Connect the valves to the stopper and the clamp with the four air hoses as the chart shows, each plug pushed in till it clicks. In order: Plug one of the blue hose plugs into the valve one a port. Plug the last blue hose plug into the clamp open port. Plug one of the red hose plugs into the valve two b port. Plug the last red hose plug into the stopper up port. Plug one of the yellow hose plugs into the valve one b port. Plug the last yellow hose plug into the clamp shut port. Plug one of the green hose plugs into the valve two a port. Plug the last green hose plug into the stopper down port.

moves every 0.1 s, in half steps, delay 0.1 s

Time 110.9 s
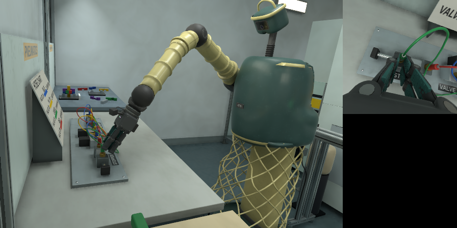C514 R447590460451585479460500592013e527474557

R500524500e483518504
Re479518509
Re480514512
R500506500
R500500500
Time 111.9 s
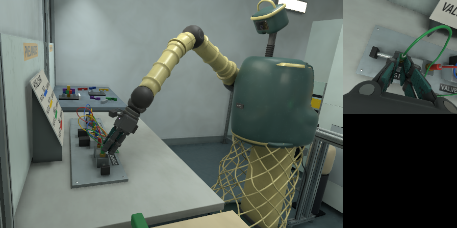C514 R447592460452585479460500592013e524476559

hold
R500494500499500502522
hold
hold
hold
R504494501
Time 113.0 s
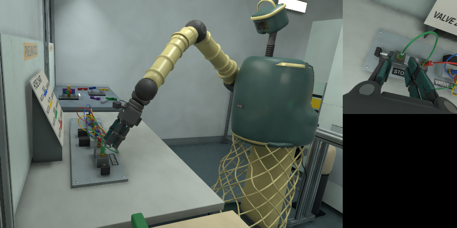C514 R450582462452585479460500592036e527467563

R557412535e540416542
R558420552e544412550
R558432568e546414557
R557444578e546418560
R555452586e545424565
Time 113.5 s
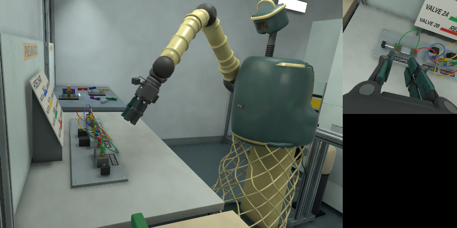C514 R465560473451585478460501592036e539444574

R553458589e545430567
R548462588e544438566
R543468582e539446559
R535476567e531460550
R524486546e519476537
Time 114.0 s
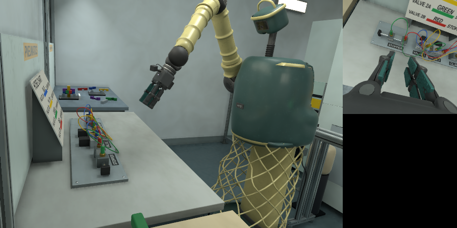C514 R479549496451585478460501592036e553425590

R515494526e507488522
R505498510e499496510
Re497500503
R500500500
hold
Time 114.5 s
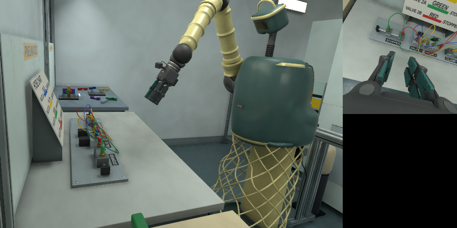C514 R482547503452585479460501592036e556422596

hold
hold
hold
hold
hold
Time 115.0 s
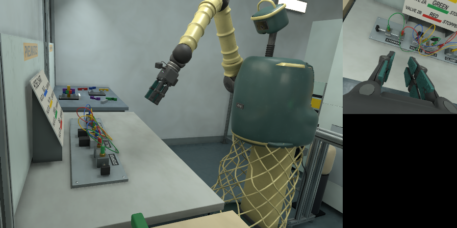C514 R482547503452585479460501592036e556422596

hold
hold
hold
hold
hold
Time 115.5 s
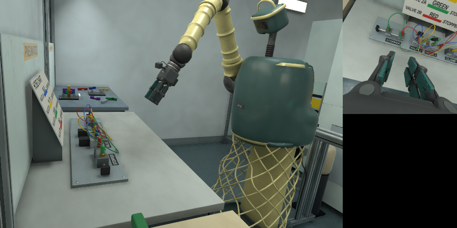C514 R482547503452585479460501592036e556422596

done
